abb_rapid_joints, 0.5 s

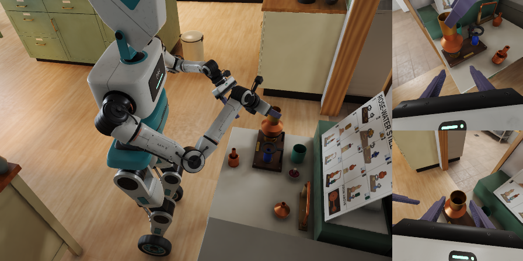R joints 50 2 -45 88 -148 75 9, 592 104 218, 51 50 -70, 70 -71 0, 76. L joints 3 44 -16 130 -141 67 10, 463 192 135, 60 -35 -72, -50 -87 0, 76. Torso joints 389. Base. Camera 473 -871 1050, -16 70 -70, 99 15 -8
T_ROB_R: MoveAbsJ [49.5,1.6,-45.0,87.7,-148.0,75.0,8.6], vmax, fine, tool0;
T_ROB_R: g_MoveTo 75.7;
T_ROB_L: MoveAbsJ [2.6,44.3,-15.9,130.3,-140.6,67.1,10.2], vmax, fine, tool0;
T_ROB_L: g_MoveTo 76.5;
Set_torso [389.1];
Set_base [0.0,0.0,0.0];

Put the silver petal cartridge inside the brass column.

T_ROB_R: MoveAbsJ [47.5,10.0,-39.5,98.0,-143.9,80.2,8.2], vmax, fine, tool0;
T_ROB_L: MoveAbsJ [2.7,44.3,-15.9,130.4,-140.6,67.2,10.3], vmax, fine, tool0;
